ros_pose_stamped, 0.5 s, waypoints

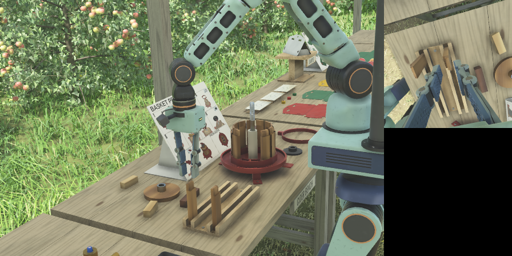R 396 312 982, 0 0 -100, 100 0 0, 27. Base. Camera -276 1368 1509, 50 -81 -31, -86 -51 -6
pose: {position: {x: 0.3956, y: 0.3117, z: 0.9819}, orientation: {x: -0.706, y: -0.708, z: 0.002, w: 0.000}}
gripper: {position: 0.0269}
base: {forward: 0.0000, left: 0.0000, turn_left: 0.000}

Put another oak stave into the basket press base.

pose: {position: {x: 0.3960, y: 0.3106, z: 0.9449}, orientation: {x: -0.707, y: -0.707, z: -0.006, w: 0.002}}
base: {forward: 0.0000, left: -0.0001, turn_left: 0.000}
